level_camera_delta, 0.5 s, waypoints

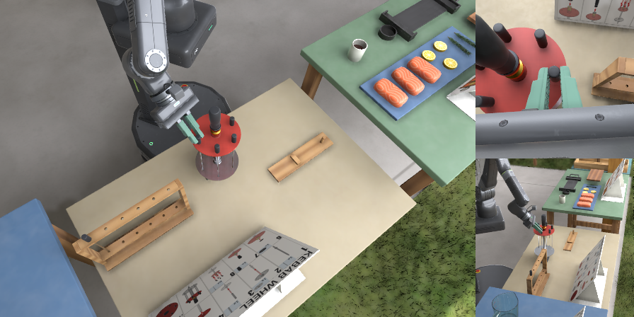R -85 726 427, 51 75 -42, -63 0 -77, 13. Base. Camera 1000, 3 89 45, 100 -3 0

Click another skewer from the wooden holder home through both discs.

R500512500500500499487 B500500500
